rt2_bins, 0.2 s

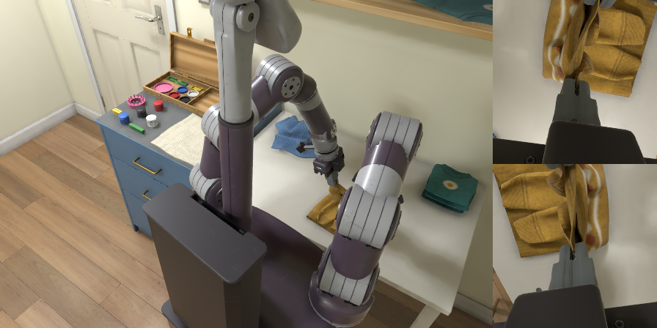R 442 -51 891, 20 21 -96, 98 1 20, 3. L 445 49 894, 20 -21 -96, -98 -1 -20, 2. Base. Camera -369 -301 1751, 55 49 -68, 67 -75 0

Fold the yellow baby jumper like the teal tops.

0 126 128 129 128 128 128 252 126 128 129 128 128 128 252 128 128 128
